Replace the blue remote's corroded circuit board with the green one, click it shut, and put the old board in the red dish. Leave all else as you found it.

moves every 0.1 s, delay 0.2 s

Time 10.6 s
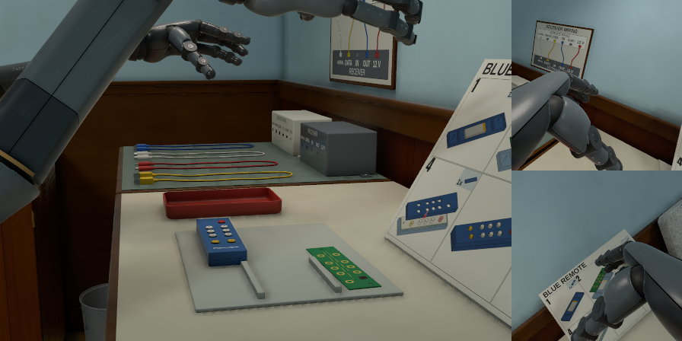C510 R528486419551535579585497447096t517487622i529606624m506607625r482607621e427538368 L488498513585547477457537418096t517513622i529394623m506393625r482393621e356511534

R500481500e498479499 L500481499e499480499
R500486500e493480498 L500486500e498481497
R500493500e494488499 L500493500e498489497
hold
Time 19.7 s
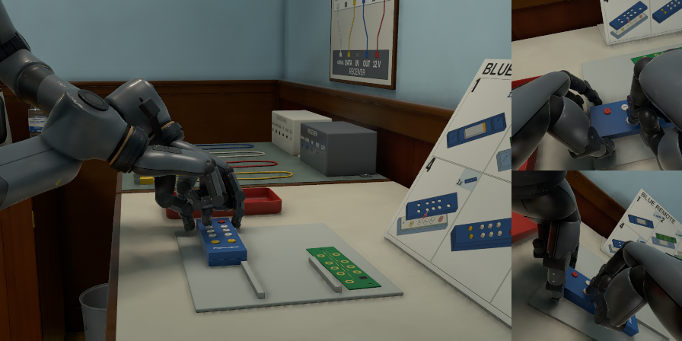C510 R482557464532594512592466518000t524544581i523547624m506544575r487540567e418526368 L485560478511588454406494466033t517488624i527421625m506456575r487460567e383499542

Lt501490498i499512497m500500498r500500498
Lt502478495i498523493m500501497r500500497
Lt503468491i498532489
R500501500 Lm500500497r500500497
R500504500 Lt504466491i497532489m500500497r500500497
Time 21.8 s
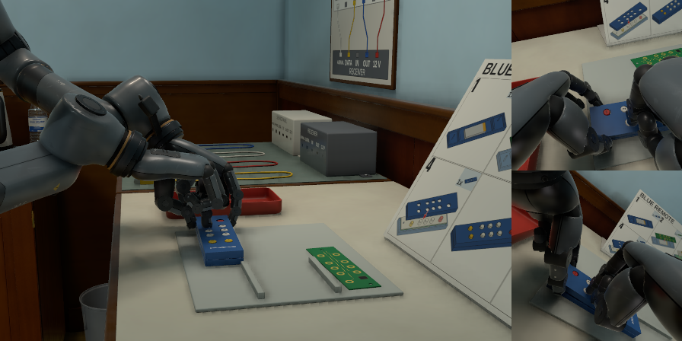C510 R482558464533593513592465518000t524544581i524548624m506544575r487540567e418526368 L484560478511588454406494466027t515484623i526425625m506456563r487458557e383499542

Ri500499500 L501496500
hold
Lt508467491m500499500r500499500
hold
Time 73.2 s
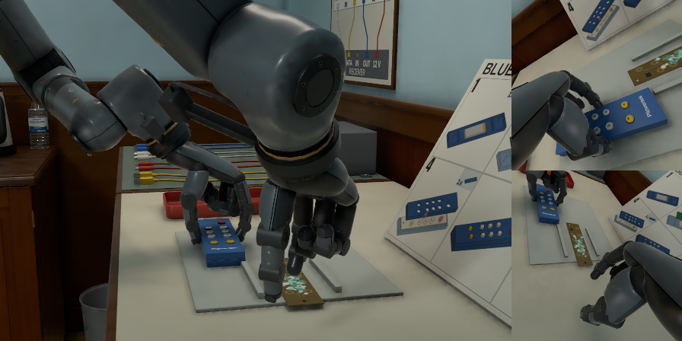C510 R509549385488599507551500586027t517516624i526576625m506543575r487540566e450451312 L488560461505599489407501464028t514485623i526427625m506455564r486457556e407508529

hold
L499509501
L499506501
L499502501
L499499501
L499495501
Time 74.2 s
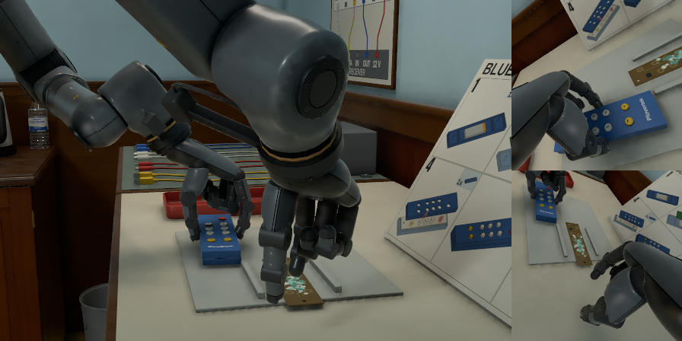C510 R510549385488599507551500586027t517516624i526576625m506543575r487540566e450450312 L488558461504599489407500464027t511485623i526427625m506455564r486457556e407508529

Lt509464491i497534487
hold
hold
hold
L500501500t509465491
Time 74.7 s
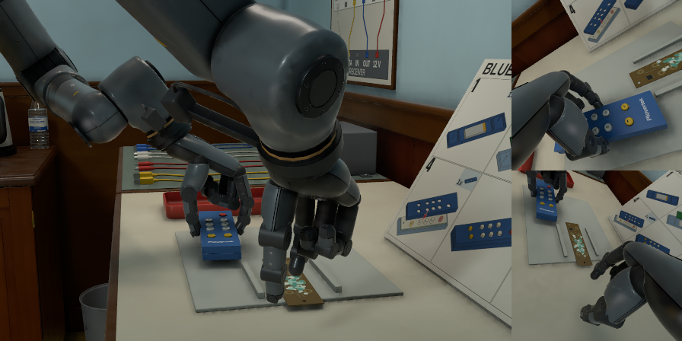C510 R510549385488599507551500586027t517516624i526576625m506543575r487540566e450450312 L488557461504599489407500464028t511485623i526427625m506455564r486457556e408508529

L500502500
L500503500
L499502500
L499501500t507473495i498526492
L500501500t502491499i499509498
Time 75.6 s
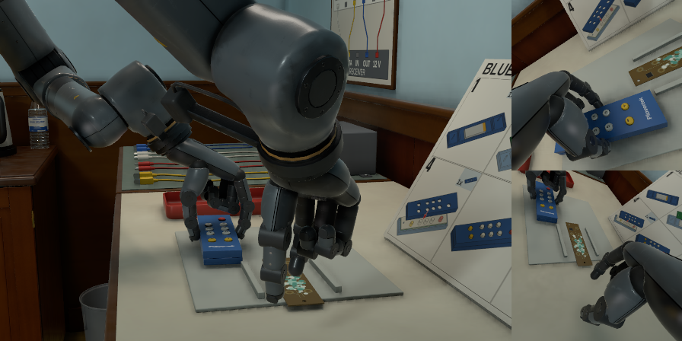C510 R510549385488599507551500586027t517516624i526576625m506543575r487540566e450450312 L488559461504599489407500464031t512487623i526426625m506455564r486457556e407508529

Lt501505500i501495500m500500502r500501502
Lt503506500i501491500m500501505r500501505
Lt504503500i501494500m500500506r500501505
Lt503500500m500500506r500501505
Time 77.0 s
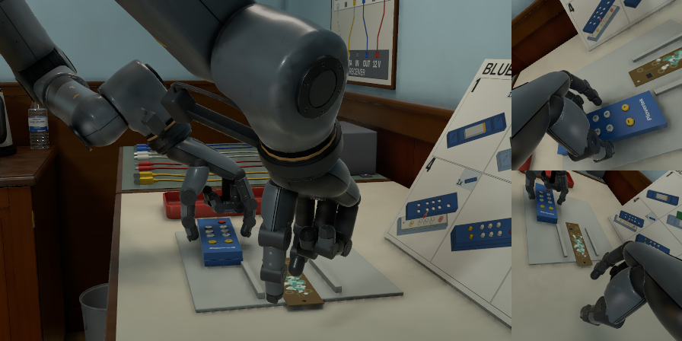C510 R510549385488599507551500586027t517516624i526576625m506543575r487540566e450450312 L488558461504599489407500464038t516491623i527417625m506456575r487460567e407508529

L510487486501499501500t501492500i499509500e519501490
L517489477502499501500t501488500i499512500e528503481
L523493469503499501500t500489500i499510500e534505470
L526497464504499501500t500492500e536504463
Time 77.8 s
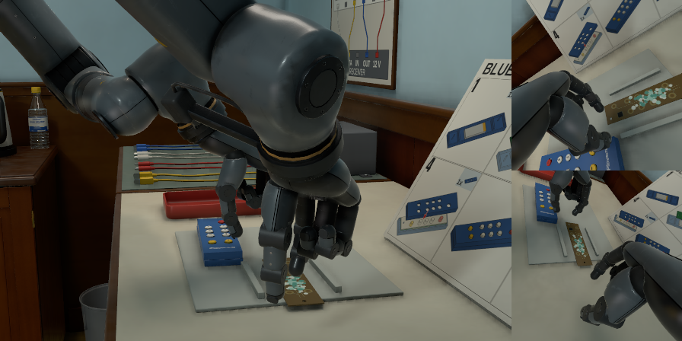C510 R510549385488599507551500586027t517516624i526576625m506543575r487540566e450450312 L502552441501600496408500462019t517479624i525431624m506456575r487460567e426510512

L517507477t500504501i501492502m500500501r500500501
L511510485501500499500t500503501
L505509493
L501507498
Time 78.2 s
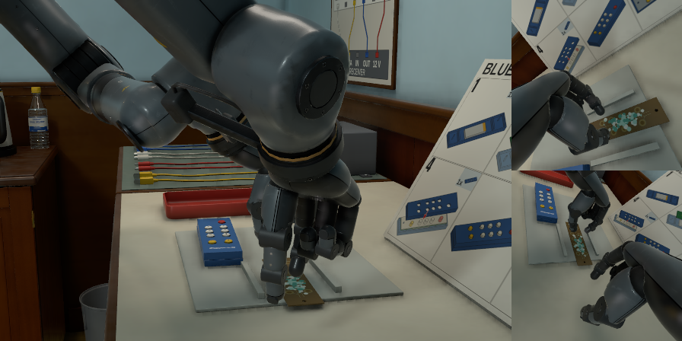C510 R510549385488599507551500586027t517516624i526576625m506543575r487540566e450450312 L511555429500600500408500460013t517474623i525434624m506456574r487460566e436508496

hold
hold
L500500501
hold
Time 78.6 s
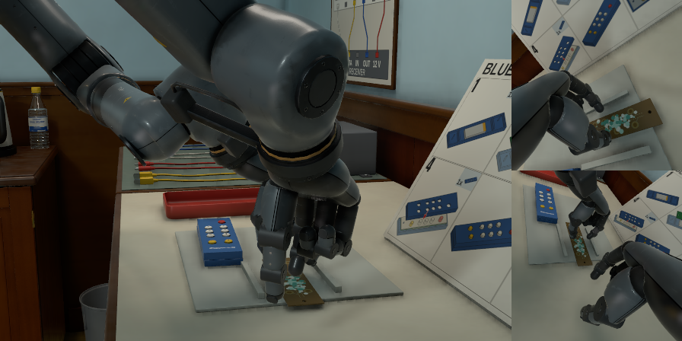C510 R510549385488599507551500586027t517516624i526576625m506543575r487540566e450450312 L511557428500600500408501460017t517477624i526431625m506456575r487460567e436508493

hold
L500501501
L500503501
L500505501500501501500
L499506501
L500506501
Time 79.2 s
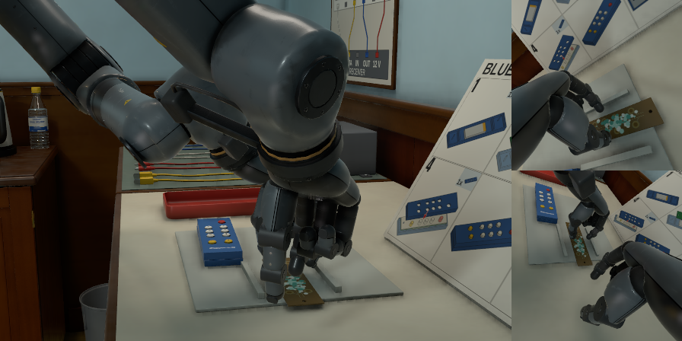C510 R510549385488599507551500586027t517516624i526576625m506543575r487540566e450450312 L511558428500600500408500460017t517477624i526430625m506456575r487460567e436508493

L500507501e501499502
L500506500
L500505500500501500500
L499504500
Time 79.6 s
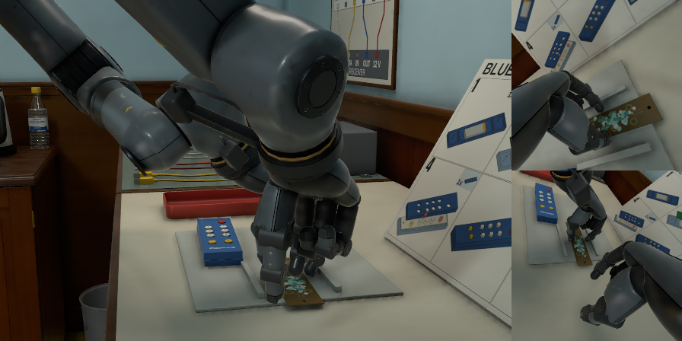C510 R510549385488599507551500586027t517516624i526576625m506543575r487540566e450451312 L511561428500600500408500461017t517477624i526430625m506456575r487460567e436508493

L499505500
hold
Lt500496500i500503500
Lt500491500i499509500
Lt500487500i499512500
Lt500494499i499505499
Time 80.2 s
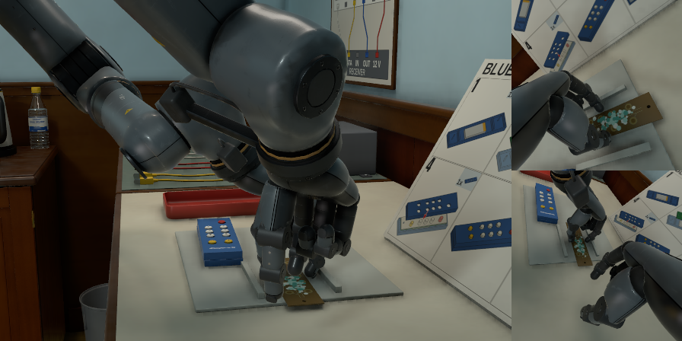C510 R509549385488599507551500586027t517516624i526576625m506543575r487540566e450451312 L511561428500600500408500462017t517477624i526430625m506456575r487460567e436508494

L499506500500500501500t501491497i499512496m500500498r500500498
L498506500t502486495i499517494m500500497r500500497
Lt502484495i499518494
Lm500500497r500500497
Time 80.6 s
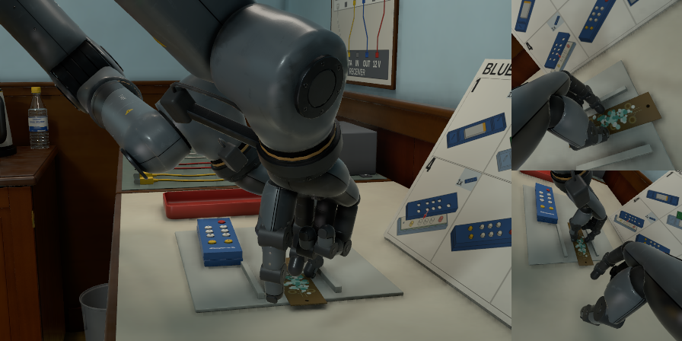C510 R509549385488599507551500586027t517516624i526576625m506543575r487540566e450451312 L512561428501600500408501462010t516471624i525433626m506456574r487460566e436508494

Lm500500497r500500497
Lm500500497
Lm500500497r500500497
hold
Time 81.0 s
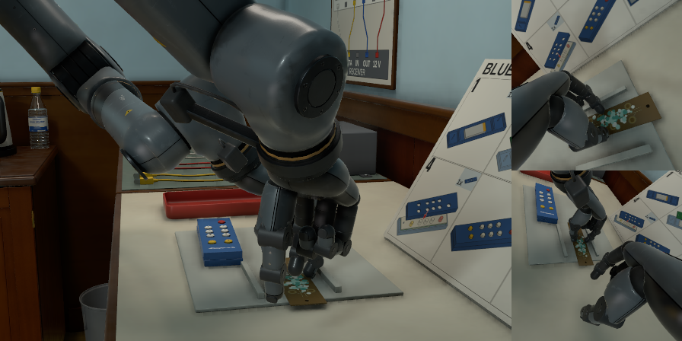C510 R509549385488599507551500586027t517516624i526576625m506543575r487540566e450451312 L512561428501600500408501462009t516470623i525433625m506456569r487460562e436508494

L498504500m500500497r500500497
L498502500
L498498500m500500497r500499498
L499492500
L500484499
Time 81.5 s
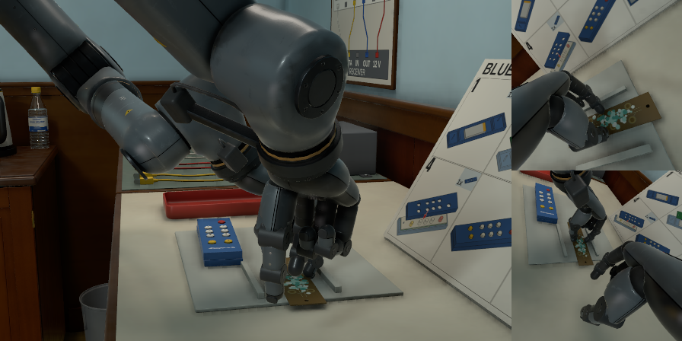C510 R510549385488599507551500586027t517516624i526576625m506543575r487540566e450451312 L512561428501600500408501462009t516470623i525433625m506456566r487460558e436508494

L499480500m500499499r500499499
L499477502
L499476505
L496480513500504501500e500496518
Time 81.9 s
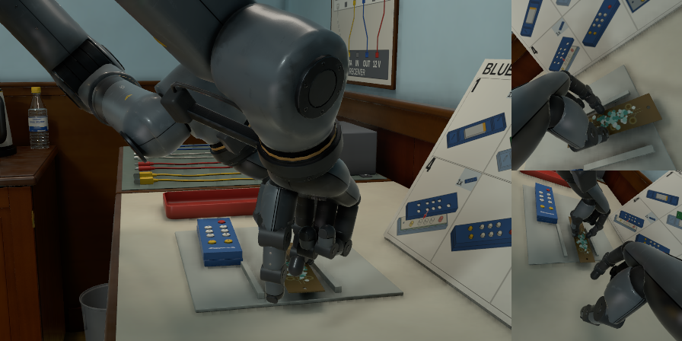C510 R510549385488599507551500586027t517516624i526576625m506543575r487540566e450450312 L511555428500600500408500462010t516471623i525434625m506456564r487459557e437508494

L494485522500508500500e495496529
L492492530500512500500e488496538
L490497535500515501500e483495544
L489500537500517501500e480493546
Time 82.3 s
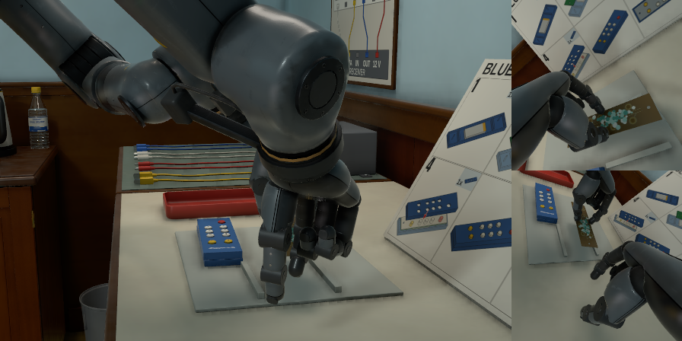C510 R510549385488599507551500586027t517516624i526576625m506543575r487540566e450450312 L510547434500600500406500467010t516471623i525434625m506455563r487458557e436506502

L490500536500517500500e478490545
L490500536500517500500
L489500536500518501500
L489500536500518501500
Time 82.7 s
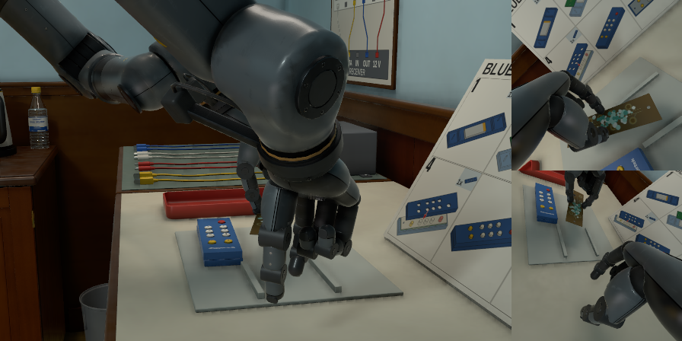C510 R510549385488599507551500586027t517516624i526576625m506543575r487540566e450451312 L506546449500600500400500491010t516471623i525434625m506455563r487458557e428503521

L490500537499517500500
L490500537499517500500
L490500537500517501500e478469530
L490501537500518501500e481465527
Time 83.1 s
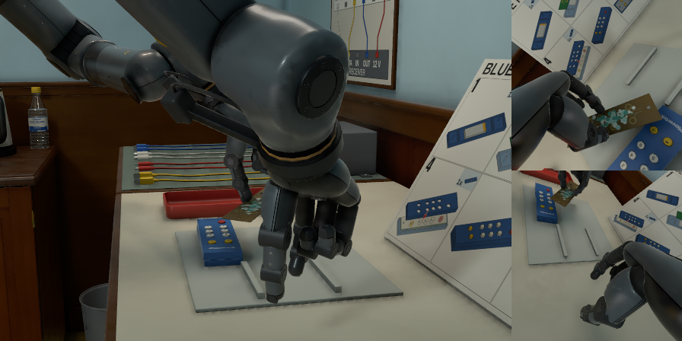C510 R510549385488599507551500586027t517516624i526576625m506543575r487540566e450450312 L501546465500600500402500517010t516471623i525434625m506455563r487458557e417495537

R500500500 L490500536500518501500e482464524
L490500536500517501500e484462521
L490500537499517500500e488462516
L490499537499518500500e490462513
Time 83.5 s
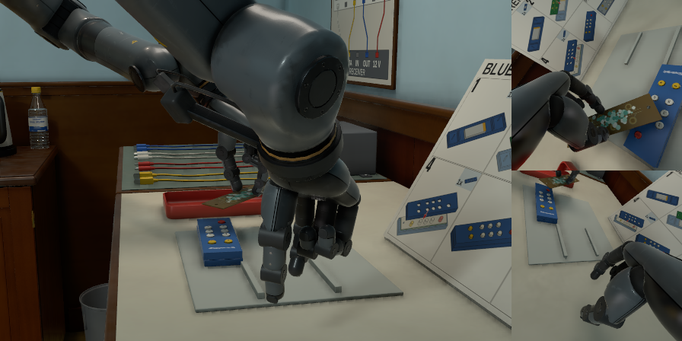C510 R510549385488599507551500586027t517516624i526576625m506543575r487540566e450451312 L497546480500600501410500543010t516471623i525434625m506455563r487458557e409481549

L490499537500518501500
L490500537500517501500
L490500537500517501500
L490501536500517501500
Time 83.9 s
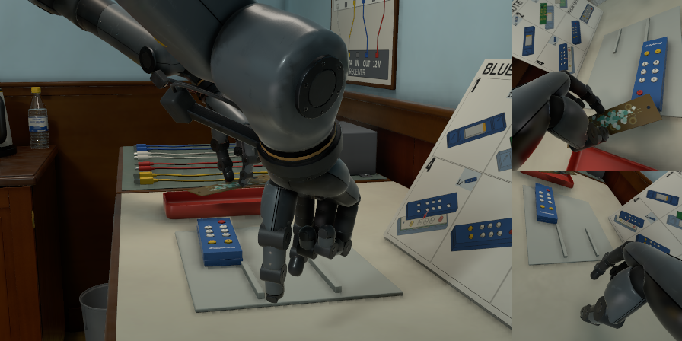C510 R510549385488599507551500586027t517516624i526576625m506543575r487540566e450451312 L493546496500600500424500565010t516471623i525434625m506455563r487458557e404465555

L490502533500515501500
L492504527500511501500
L494507519500507501500
L496508510500504501500
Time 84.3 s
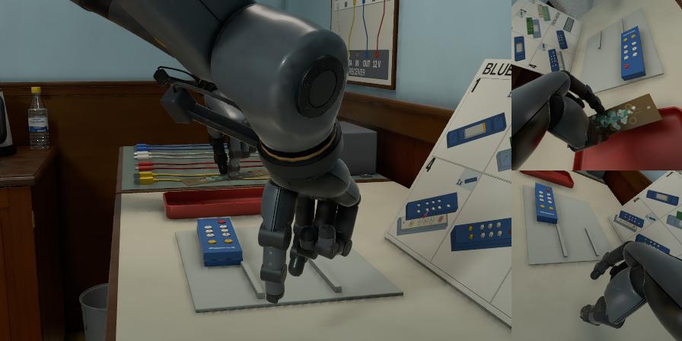C510 R510549385488599507551500586027t517516624i526576625m506543575r487540566e450450312 L489546512501600500442500581010t516471623i525434625m506455563r487458557e402458557

L498506504
L500503501
hold
hold
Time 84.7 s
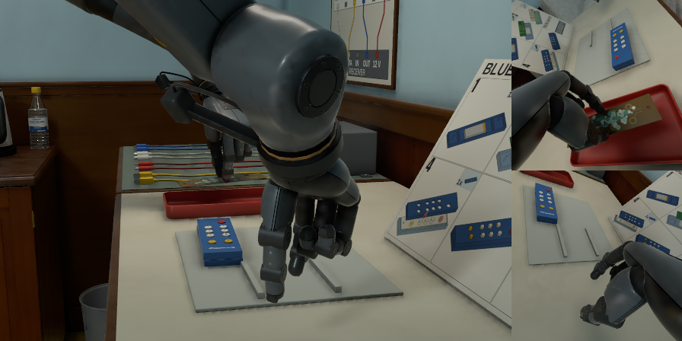C510 R510549385488599507551500586027t517516624i526576625m506543575r487540566e450450312 L488549517500600500447500585010t516471623i525434625m506455563r487458557e401459556

hold
L499502500499499500500
L499505500499498500500
L499509500498497501500
L498512500497497501500
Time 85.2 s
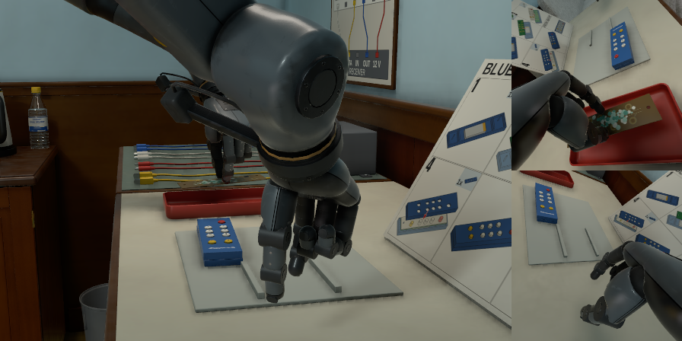C510 R510549385488599507551500586027t517516624i526576625m506543575r487540566e450450312 L487550517500600500447500585010t516471623i525434625m506455563r487458557e401460556

L498514500498498501500
L499514501499498500500
L499513500
L500512500500500500500
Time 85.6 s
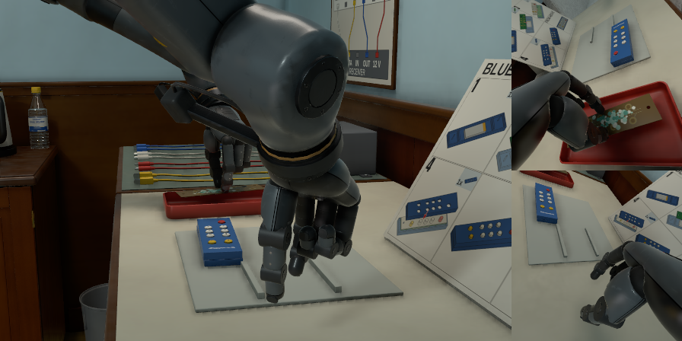C510 R510549385488599507551500586027t517516624i526576625m506543575r487540566e450450312 L487555517498600496444502583010t516471623i525434625m506455563r487458557e402462556

L501509500
L500507500
L500505500
Lr500499500
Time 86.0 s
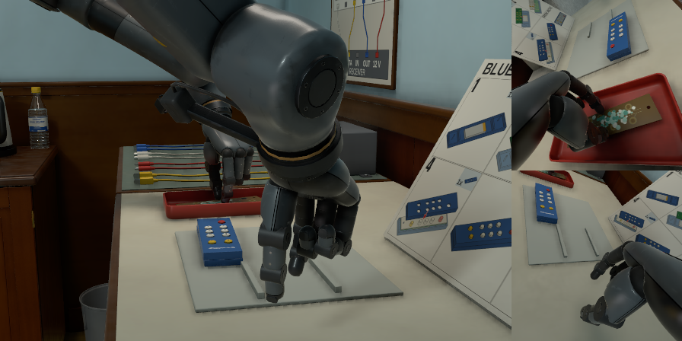C510 R510549385488599507551500586027t517516624i526576625m506543575r487540566e450450312 L487560517498600496443502582010t516471623i525434625m506455563r487458557e403466555

L500501500t502490497i499512496m500501502r500500502
Lt501501499i500502498m500502507r500501505
Lt501508500i501495499m500500508r500502509
Lt501508500i501493500m500499507
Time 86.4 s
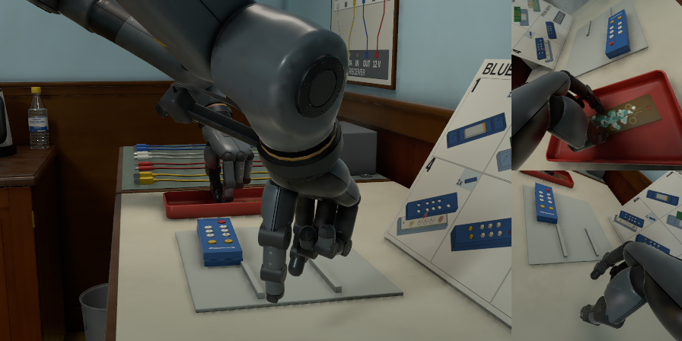C510 R510549385488599507551500586027t517516624i526576625m506543575r487540566e450450312 L487561517498600496443502582010t516471623i525434625m506455564r486458557e403467555

Lt500508501i501493501m500500506r500501505
Lt499503500
Lt500501500i500499500
hold
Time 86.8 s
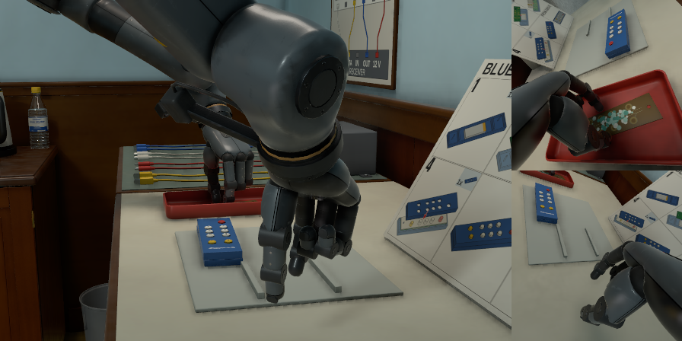C510 R510549385488599507551500586027t517516624i526576625m506543575r487540566e450450312 L487561517498600496443502582020t517479624i526428625m506456573r487460566e403467555

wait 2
R498498499t500499500i500501500 L499496500
R496495499t500497500i500503500 L499491500
R493491498 L500485500
R490488498 L499480500499499500500t500503500i500497500e495485503
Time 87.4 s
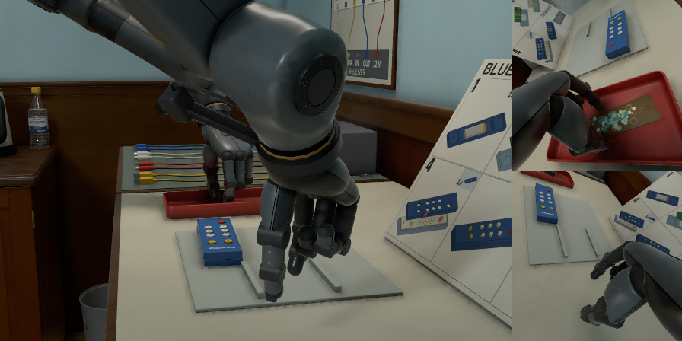C510 R509548385488599507551500586028t517516624i526577625m506543575r487540566e450450312 L487560517498600496443502582021t517480624i526427625m506457575r487460566e403466555

R489486498 L495476499498497499500t500507500i501493500
R489485498 L490473498497494497500
R488484498 L482473497495491495500
R488484498 L477473496494488494500i500499500
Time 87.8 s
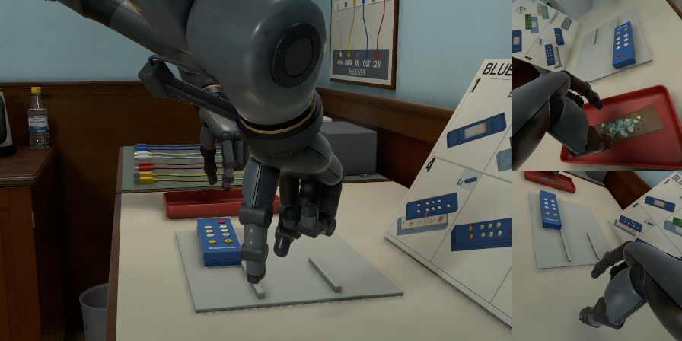C510 R505543384488599507551500586031t517514624i526579625m506543575r487540566e448442312 L486551517500600494440504580028t517484624i526423625m506457575r487460566e400460557

R488485498 L475473496493486493500
R490487498 L476475496493487494500
R493490498 L482482496494490495500
R496494499 L489489497496493497500
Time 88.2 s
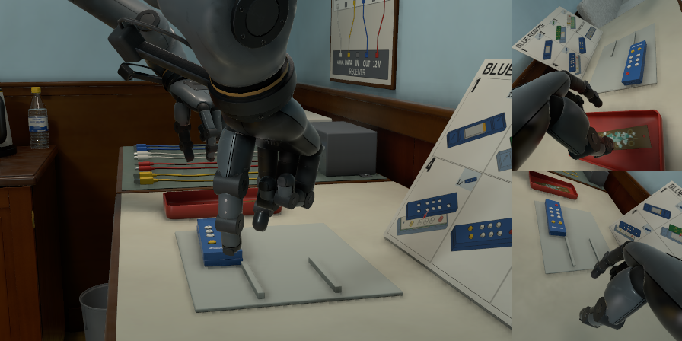C510 R500536383488599507551500586031t517514624i526579625m506543575r487540566e446431314 L476539515511599487428517567031t517486624i526421625m506457575r487460566e386448557

R498497500 L495495499
hold
hold
L500500500
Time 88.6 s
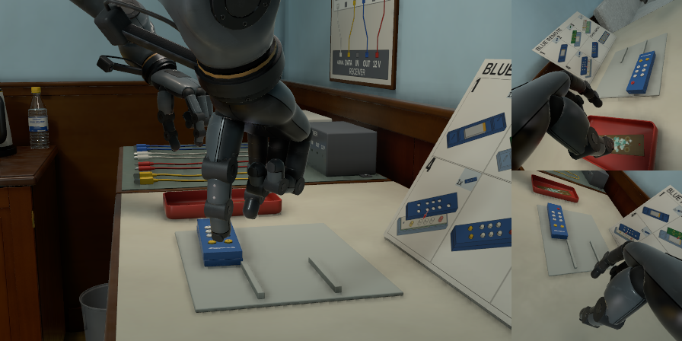C510 R499534383488599507551500586031t517514624i526579625m506543575r487540566e445425316 L472535514516597483423523560032t517486624i526421625m506457575r487460566e378441556

hold
hold
hold
hold
